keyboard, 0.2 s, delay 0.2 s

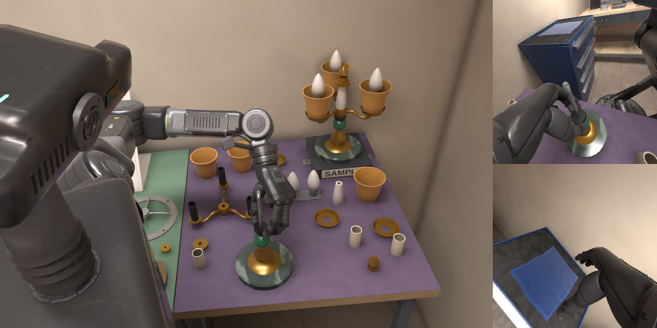R 307 300 -105, 0 100 0, 93 0 37, 96, tips 15 -12 123, 21 106 124, 4 106 125, -13 107 122, -28 104 102. L -17 670 616, -32 91 -26, -66 -2 75, 29, tips 16 -24 124, 24 -67 126, 6 -67 126, -10 -42 59, -22 -41 53. Base. Camera 811, -5 62 78, 100 8 0

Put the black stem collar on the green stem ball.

L> x15
